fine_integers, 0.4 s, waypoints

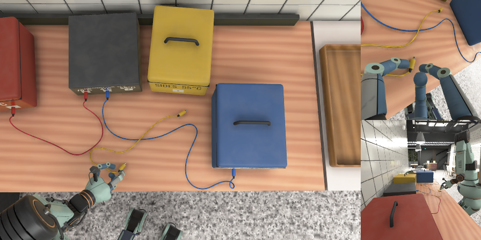R 273 192 46, 69 -28 -67, -33 -94 4, 23, tips 0 -34 139, 4 2 144, 18 -11 96. Base. Camera 345 2 1192, 17 6 -98, 41 -91 2
27322,19232,4600,26799,-4329,11883,2333,0,-3391,13918,420,166,14443,1759,-1065,9551,0,0,0

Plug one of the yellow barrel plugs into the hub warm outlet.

28207,18947,727,26799,-4333,11882,2331,0,-3388,13922,409,165,14445,1767,-1073,9549,0,-2,0
